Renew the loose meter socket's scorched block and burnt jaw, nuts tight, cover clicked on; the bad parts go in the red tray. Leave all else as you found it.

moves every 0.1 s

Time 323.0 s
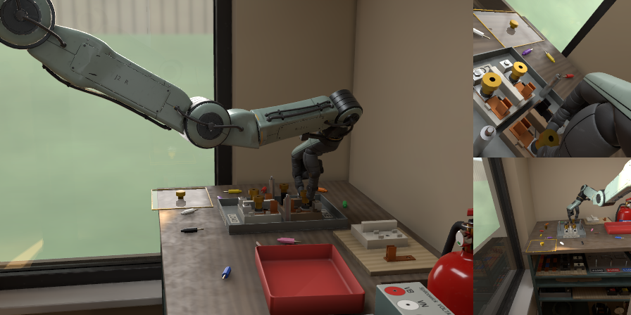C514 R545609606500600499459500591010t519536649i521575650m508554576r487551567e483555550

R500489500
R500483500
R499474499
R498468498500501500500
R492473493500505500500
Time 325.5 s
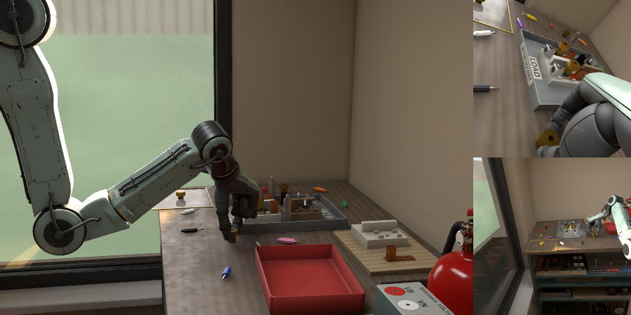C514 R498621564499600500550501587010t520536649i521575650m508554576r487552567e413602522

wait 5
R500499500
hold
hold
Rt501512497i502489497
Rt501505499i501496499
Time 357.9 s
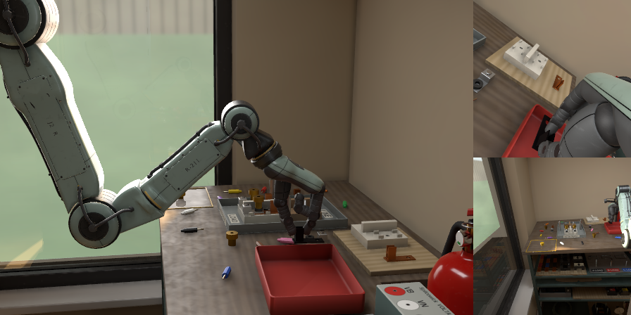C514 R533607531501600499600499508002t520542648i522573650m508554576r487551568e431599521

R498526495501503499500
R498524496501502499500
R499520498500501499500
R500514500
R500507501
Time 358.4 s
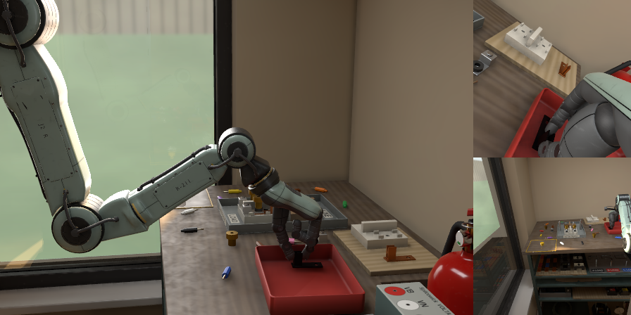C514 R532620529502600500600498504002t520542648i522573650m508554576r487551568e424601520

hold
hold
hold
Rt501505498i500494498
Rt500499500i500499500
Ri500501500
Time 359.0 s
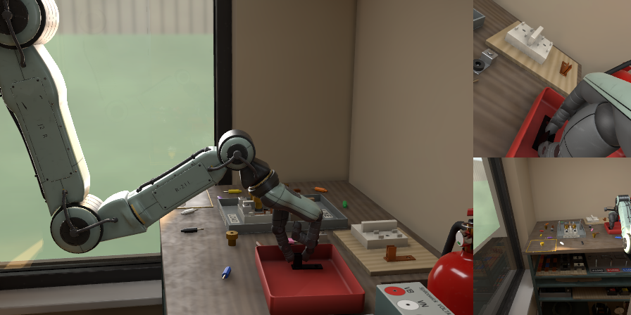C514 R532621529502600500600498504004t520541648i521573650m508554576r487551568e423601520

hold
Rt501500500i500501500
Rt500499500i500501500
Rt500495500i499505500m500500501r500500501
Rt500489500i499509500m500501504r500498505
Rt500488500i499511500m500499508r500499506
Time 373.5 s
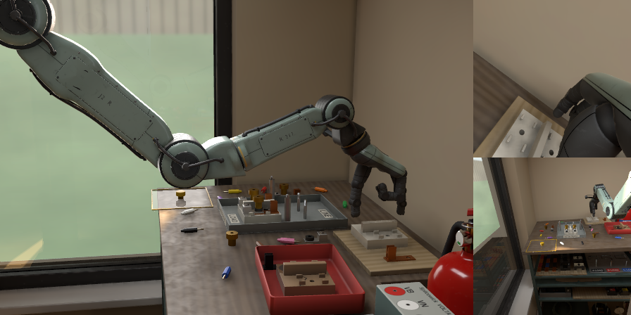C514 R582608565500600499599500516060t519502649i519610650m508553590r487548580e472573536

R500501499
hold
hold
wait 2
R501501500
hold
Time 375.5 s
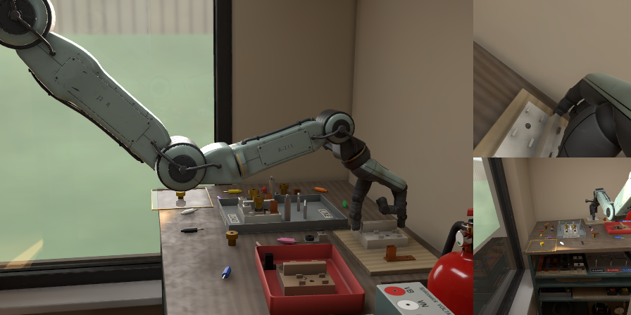C514 R583615564500600499599500516060t519502649i519610650m508553590r487548580e471574536

hold
Rt500505500i500495500
Rt500504500i500501500
Ri500496500
Rt501512500i501487500m500500497r500500497
Rt501520499i502477499m500499496r500500496
R500498500t501523499i502475499
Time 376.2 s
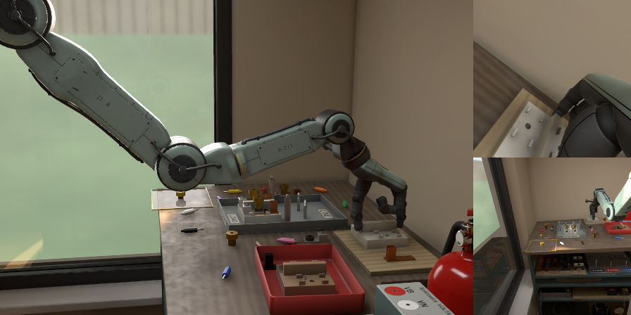C514 R583616564500600499599500516052t520508649i520605650m508553587r487548577e471574536

R500490500t501525498i502474498m500500496r500500496
R499482502m500500496
R495479507t501526498m500500496r500500497
R488483514m500500496r500501497
R479486525
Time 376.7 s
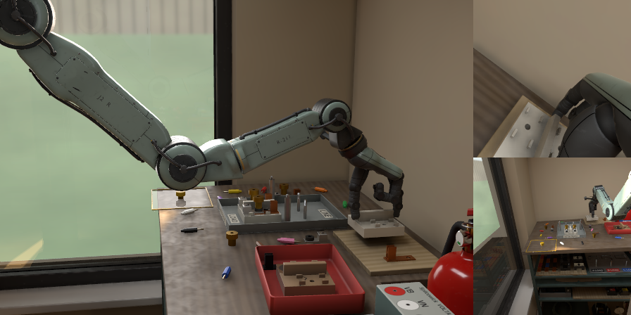C514 R580609567500600499599500516052t519508649i520604650m508552581r487549572e471574537

R471487535500499500500m500500496r500501497
R466488540
R464487542m500501497r500501497
R463486543
R463486543
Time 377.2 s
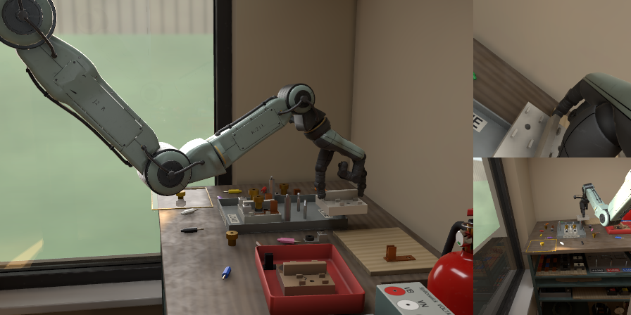C514 R564603586501600499599499516052t519508649i520604650m508553577r487550568e461580547

R464487544m500501499r500502499
R464487543
R468488538
R474491531
R483497521
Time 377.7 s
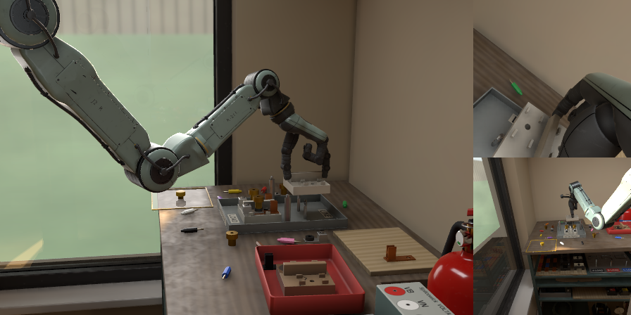C514 R546597609501600499599499516053t519508649i520604650m508554575r487552567e453581557

R490504511
R496511504
R499513501
R500508499
hold
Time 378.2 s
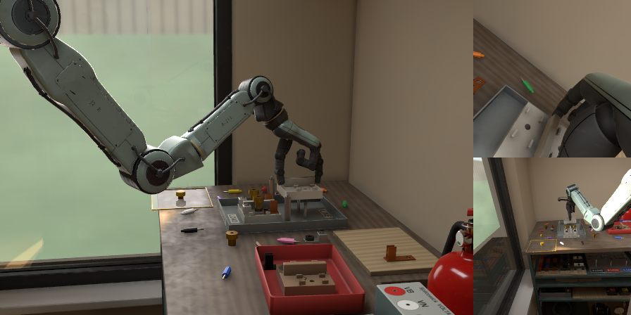C514 R542603613500600499599500517053t519508649i520604650m508554575r487552567e451582557

hold
hold
R500498500
hold
R499499501
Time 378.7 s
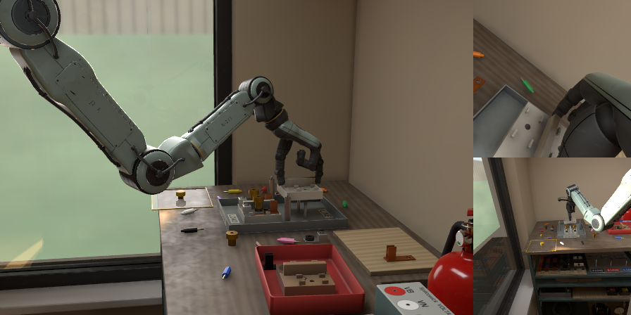C514 R542602613500600499599500517053t519508649i520604650m508554575r487552567e451582557

R498499501501501500500
R499500501
R500500500
R501501500
R501501499
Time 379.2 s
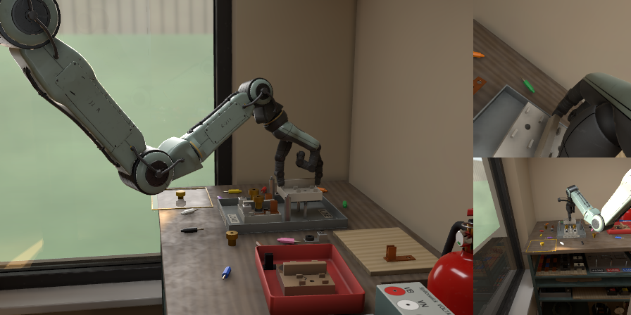C514 R542603614500600500599500516053t519508649i520604650m508554575r487552567e451582557

R501501499
R501500499
R501500499
R500500499
R499500500500500500500
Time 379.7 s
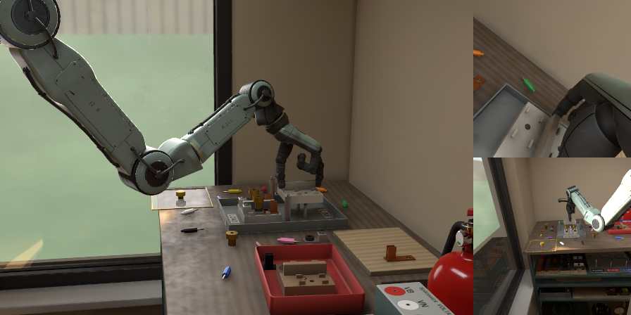C514 R542605613500600500599500516053t519508649i520604650m508554575r487552567e450583556

R499500500
hold
R499498500
hold
hold
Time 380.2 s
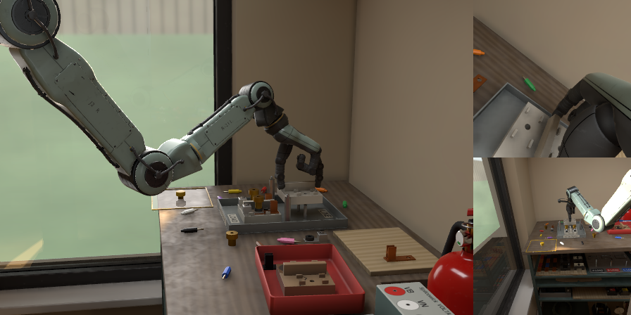C514 R542605614500600500599500516053t519508649i520604650m508554575r487552567e450583556

hold
hold
R500504500
R500511500
R499514499
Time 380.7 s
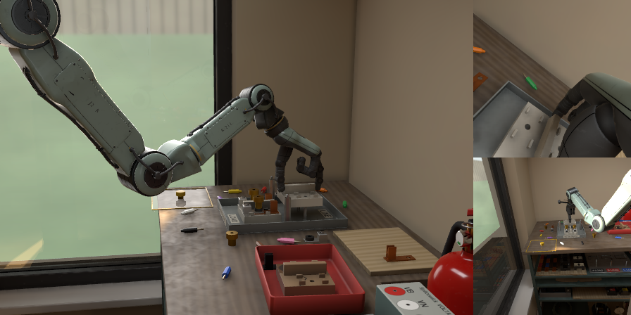C514 R542607614500600500599500516053t519508649i520604650m508554575r487552567e450583556

R499513499
R500513500
R500512500
R500510500
R499507499
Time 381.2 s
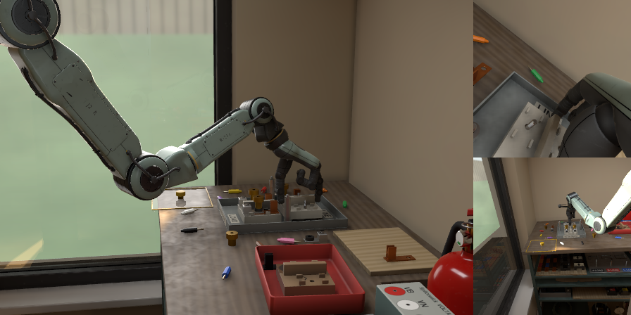C514 R542615614500600500599500516053t519508649i520604650m508554575r487552567e448585555

R499503499
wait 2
R500500500t501513500i501488500
Rt501500500i500499500
Rt500499500i500501500
hold
Rt499500500i500501500
Rt500499500
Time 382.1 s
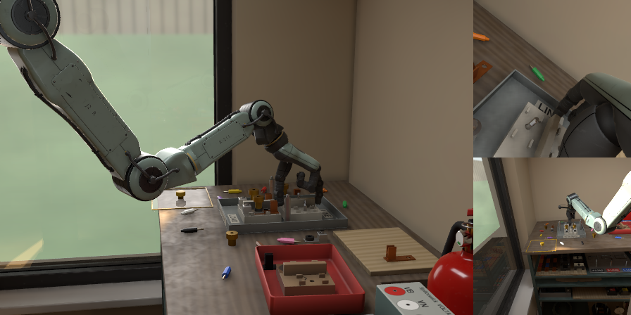C514 R542617614500600500599500516056t519505649i519607650m508554575r487552567e448585554

Rt500496500i500504500m500500501r500500501
Rt500496500i500504500m500499506r500498505
Rm500499507r500498506
Rt500499500i500501500m500500507r500499506
R500496500m500500507r500499506
R500488500i500499500m500499506r500499506
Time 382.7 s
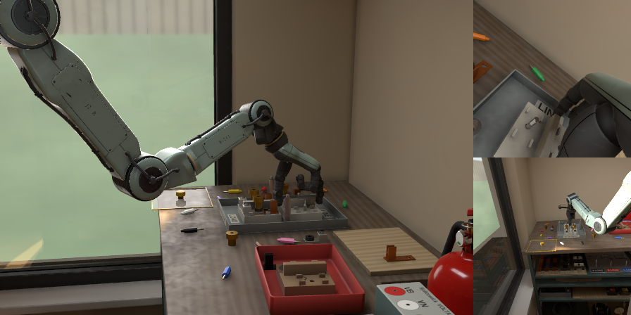C514 R542617613500600500599500516061t519502649i519611650m508553583r487550574e448585554

R500483500m500499505r500498505
R500483500t500501500
R500487500
hold
hold
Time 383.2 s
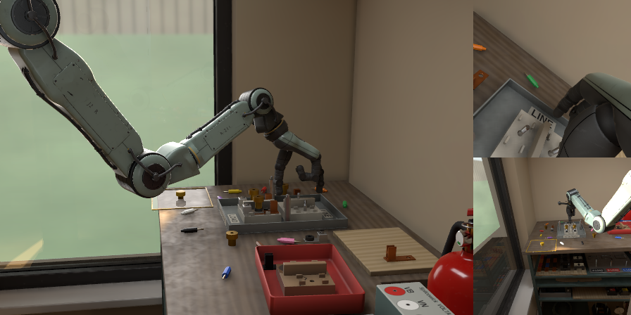C514 R542609613500600500599500516060t519502649i519610650m508552589r487548580e449584556

hold
hold
R501491498t500503500i500495500
R503482494t500507500i500492500
R508482484t500510500i500490500
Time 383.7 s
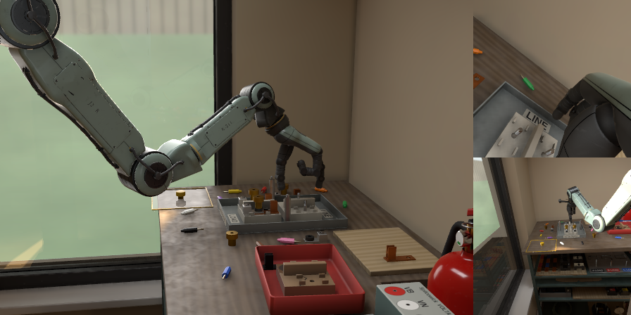C514 R543606612500600500599500516055t519505649i519606650m508552589r487548580e450583556

R513488474t500511500i500489500
R518495464t500511500i500489500
R523501456t500510500i500489500
R525504452t500509500i500489500
R525504451t500509500i501489500
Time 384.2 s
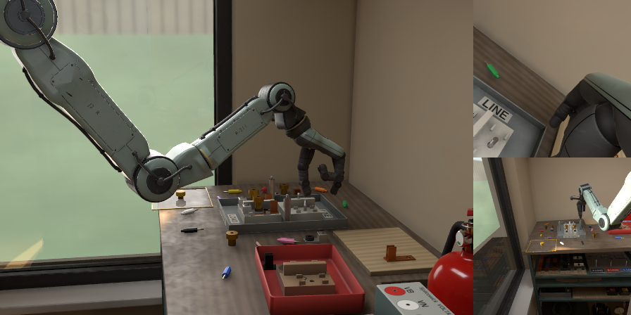C514 R554604589500600500599500516028t519522649i520587650m508552589r487548580e455583547

R525503450t500509500i501489500
R525503450t500510500i500496500
R526504450t500505500i500496500
R526503450t501504499i501494499m500500499r500500499
R526503450t500500499i500499500m499500500r500501500
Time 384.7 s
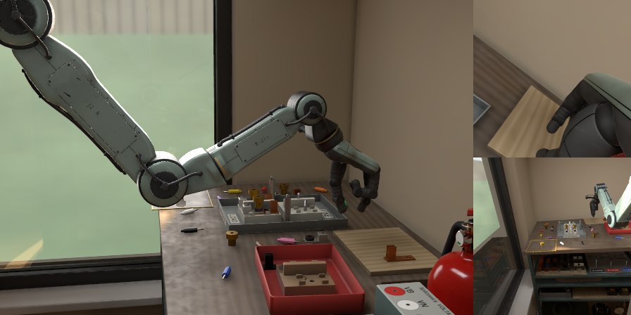C514 R569605562500600500599500516013t520533648i521576649m508552589r487548579e462582535

R525503450
R524503451t501508499i501494499m500500499r500500499
R524502454t500499501i500500501m500500501r500500501
R519503463t500501501
R513503474i499504501m500500501r500500501
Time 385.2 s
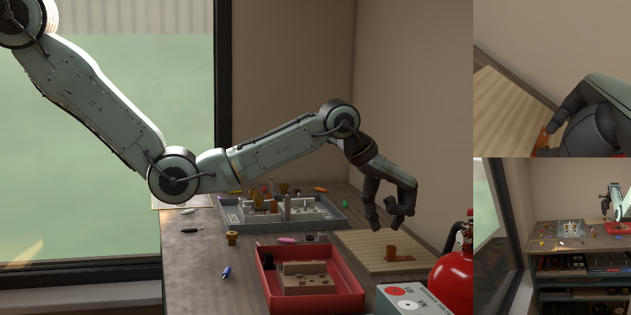C514 R581607538499600500599501516012t520534649i521577651m508552590r487549580e470577524

R507508486
R503512495
R500509499
R500503500
hold
hold
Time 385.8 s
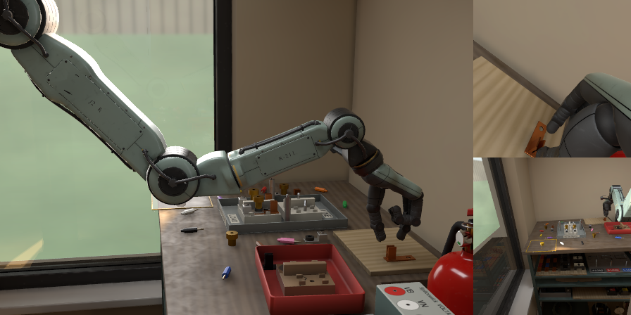C514 R582611535500600500599500516012t520534649i521578650m508552590r487549580e470577522

R501508500
R502517500499499499500
R501519500
R500515500
R500508500
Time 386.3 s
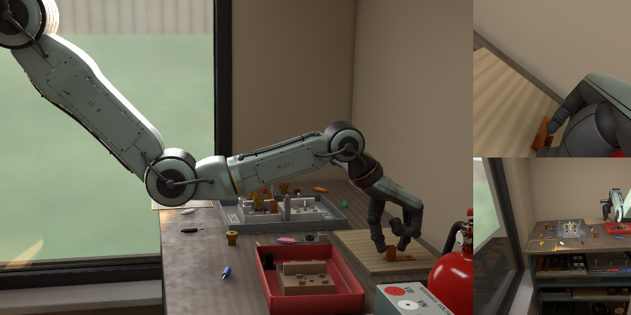C514 R583618535501600499599500517012t520534649i521578650m508552590r487549580e469578522

hold
hold
hold
Rt500505500i501495500
Rt500506500i501494500
R499500500t500506500i501493500
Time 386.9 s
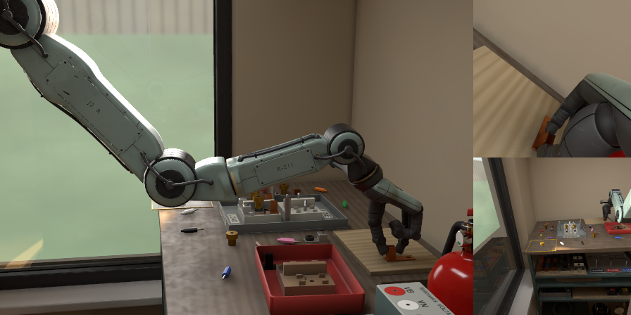C514 R583619535501600499599499517005t520538649i521573651m508552590r487549580e469578522

Rt500505500i501494500
Rt500502499i500496499
Rt501507498i501492497m500500498r500500498
Rt501512496i502488495m500499496r500500496
Rt501514496i502488496
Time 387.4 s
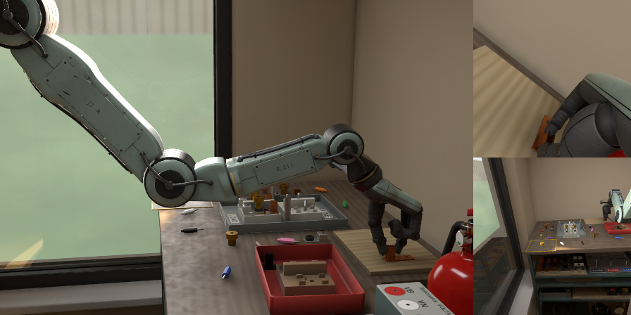C514 R582619535501600499599499517002t520540649i522570650m508552587r487549577e469578522

R500495500t501514496i502488496m500500496r500500496
R500486500m500500496r500500497
R498482504m500500496r500500497
R494486511t502513496m500500496r500500497
R488490521
